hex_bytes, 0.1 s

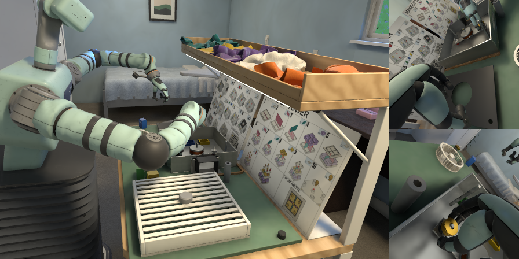R -43 473 959, 1 100 -1, -40 1 92, 33, tips 13 17 104, 18 62 105, 3 62 105. L -146 375 1271, 1 100 0, -82 0 57, 19, tips 14 -17 90, 14 -61 92, 5 -36 62. Base. Camera 521, 2 37 93, 100 -4 0

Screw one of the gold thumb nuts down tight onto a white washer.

80A8028027FF7FA57698B800800800800800800800800800800800800800800800C27800800800800800800800800800800800800
